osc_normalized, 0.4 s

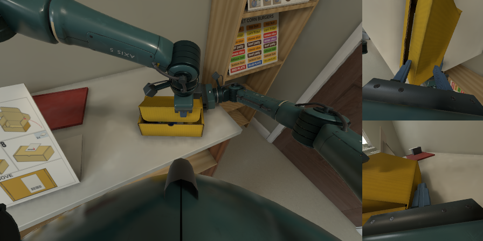R 579 -15 47, 1 98 -17, 100 -1 0, 0. L 458 -8 130, 38 -1 -92, 92 -2 38, 56. Base. Head 0 50. Camera 106 0 471, 64 0 -77, 0 -100 0

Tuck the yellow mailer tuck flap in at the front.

[0.000, 0.000, 0.000, 0.000, 0.000, 0.000, 1.00, -0.053, 0.001, -0.111, -0.016, -0.256, -0.004, -0.01, 0.000, 0.000, 0.000, 0.000, 0.000]
